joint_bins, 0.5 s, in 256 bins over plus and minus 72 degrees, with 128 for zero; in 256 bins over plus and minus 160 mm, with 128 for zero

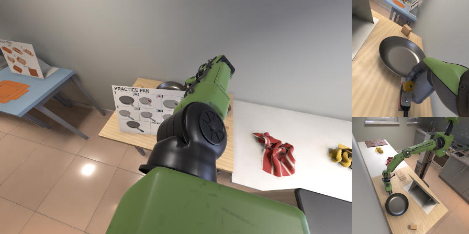R joints -56 76 37 45 90, 144 -743 71, -6 4 -100, 96 -28 -7, 24, tips 14 25 124, 24 63 125, 7 65 125, -10 43 56. Torso joints 817. Base. Head -74 56. Camera 70 -70 700, 15 -54 -83, -96 -27 0

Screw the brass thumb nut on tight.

128 127 127 127 141 24 128 125 130 128 130 129 128 130 130 128 128 128 128 128 128 128 128 128
